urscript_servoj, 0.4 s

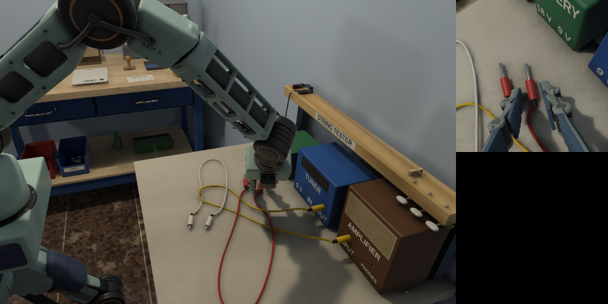R joints 24 47 16 93 -144 -44 -110, 606 30 850, 18 55 -82, 94 -35 -2, 28. Torso joints 322. Camera 302 -615 1390, 26 81 -53, 95 -31 1
servoj([0.4243, 0.8237, 0.2727, 1.6224, -2.5216, -0.7604, -1.9174])
rq_move(204)
set_torso([0.322])

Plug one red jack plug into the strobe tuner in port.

servoj([0.4168, 0.8366, 0.2747, 1.6207, -2.5168, -0.7430, -1.9200])
